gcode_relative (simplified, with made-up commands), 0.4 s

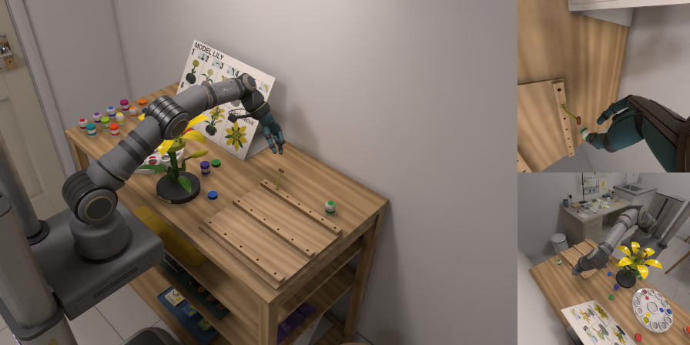R 612 -96 154, -36 -77 -54, 83 0 -55, 6, tips 18 24 105, 18 57 105, 5 28 64. Base. Camera -238 -873 1022, 54 55 -64, 71 -70 0

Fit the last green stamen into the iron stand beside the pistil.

G91 G1 X-1.5 Y0.1 Z-18.4 A-0.1 B0.1 C0.5 S6.0
